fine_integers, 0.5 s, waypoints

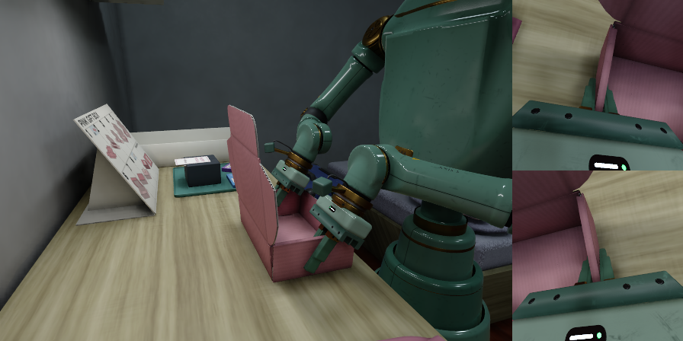R 458 -87 29, 55 1 -83, 1 -100 0, 9. L 458 153 27, 56 1 -83, 1 -100 0, 9. Base. Camera 672 586 355, -25 -92 -30, -97 26 -1
45814,-8687,2940,-30025,-130,-9096,891,45775,15331,2684,-30033,-198,-9141,900,0,0,0

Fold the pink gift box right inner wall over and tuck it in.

46136,-8875,2768,-29924,-49,-9244,2390,45754,15276,1948,-29947,-116,-9473,508,5,11,2
